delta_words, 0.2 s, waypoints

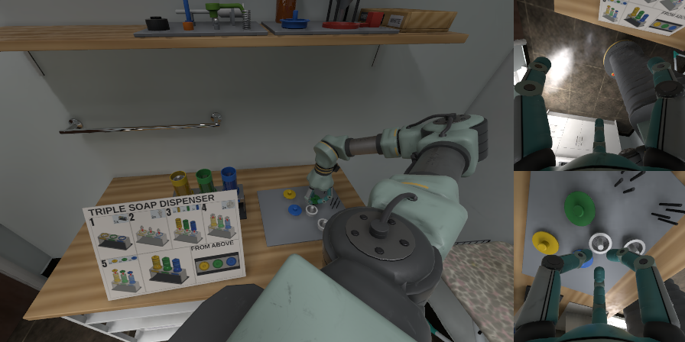R 229 597 508, 0 100 -1, 12 -1 -99, 26, tips 0 -21 147, 18 11 146, -18 10 147. L -402 211 69, 0 100 0, 65 0 76, 142, tips 0 82 147, 71 -41 147, -71 -41 147. Base. Head -50 41. Camera 694, 0 66 75, 100 0 0

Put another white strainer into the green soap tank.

R right 1 down 15 tipaway 0t500500500i500499500m500500500 L right 0 tipaway 0 B500500500 E500500
